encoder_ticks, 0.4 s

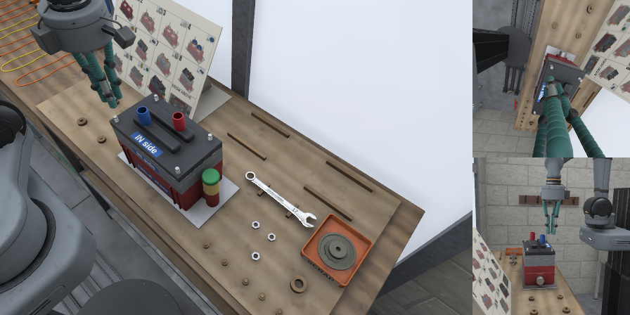R joints -57 55 -8 131 -19 67 -167, 354 135 1110, 0 -1 -100, 49 87 -1, 16. Torso joints 835. Base. Camera 155 -365 1560, 46 37 -81, 65 -76 2
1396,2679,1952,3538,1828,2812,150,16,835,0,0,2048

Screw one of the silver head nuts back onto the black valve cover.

1468,2515,1944,3609,1860,2733,107,0,835,0,0,2048
